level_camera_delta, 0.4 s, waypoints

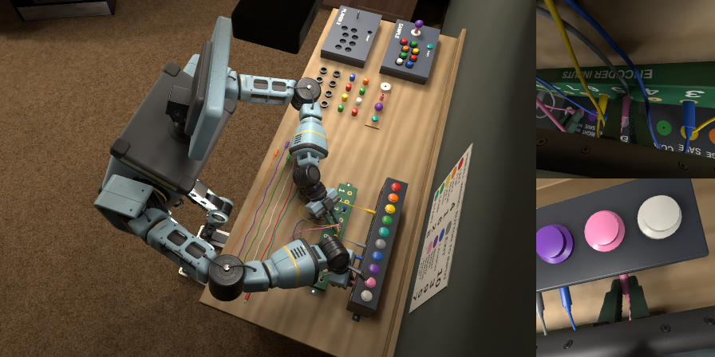R 250 1333 375, 35 93 -13, -36 1 -93, 11. L 227 1353 573, 52 61 -60, 76 -1 64, 11. Base. Camera 1396, -1 87 49, 100 1 0

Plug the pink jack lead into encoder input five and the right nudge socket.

R499500501500500500510 L500496502501500500510
